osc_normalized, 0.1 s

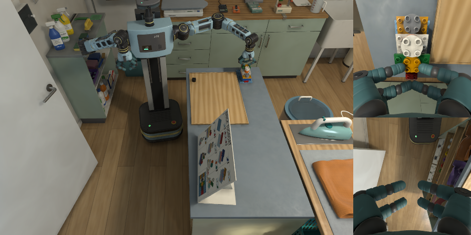R 414 -180 1145, 0 0 -100, 0 100 0, 19, tips 19 -18 109, 19 17 109, -19 17 109, -19 -17 109. L 273 683 955, -4 1 -100, -16 -99 0, 20, tips 19 18 108, 19 -19 108, -19 -6 107, -19 6 107. Base. Camera 1659 -49 2037, -66 9 -75, 16 99 -3

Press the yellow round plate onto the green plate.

[0.000, -0.002, 0.000, 0.000, 0.000, 0.000, 0.66, 0.000, 0.000, 0.000, 0.000, 0.000, 0.000, 0.000, 0.000, 0.000, 0.000, 0.000, 0.000, 0.001, -0.002, -0.006, 0.000, 0.000, 0.000, 0.91, 0.000, 0.000, 0.000, 0.000, 0.000, 0.000, 0.000, 0.000, 0.000, 0.000, 0.000, 0.000, 0.000, 0.000, 0.000]
